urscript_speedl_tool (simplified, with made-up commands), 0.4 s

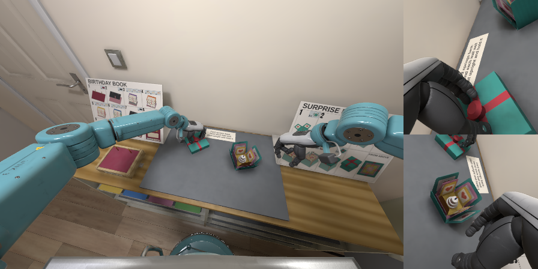R 293 418 233, 12 97 -22, -49 25 84, 19, tips 15 23 124, 15 70 125, 6 44 74. L -27 545 419, 0 100 0, -84 0 -55, 41, tips 15 -19 125, 21 -75 126, 4 -75 125. Base. Head 0 50. Camera 594, 0 77 64, 100 0 0

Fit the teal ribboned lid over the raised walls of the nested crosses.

right: speedl(in_tool([0.000, 0.000, 0.000, 0.00, 0.00, 0.00]), a=5)
right: rq_move(206)
right: set_thumb([0.000, 0.000, 0.000])
right: set_index([0.000, 0.000, 0.000])
right: set_middle([0.000, 0.000, 0.000])
left: speedl(in_tool([0.000, 0.000, 0.000, 0.00, 0.00, 0.00]), a=5)
left: rq_move(193)
left: set_thumb([0.000, -0.015, 0.000])
left: set_index([0.000, 0.020, 0.000])
left: set_middle([0.000, 0.016, 0.000])
set_base([0.000, 0.000, 0.000])
set_head([0.00, 0.00])
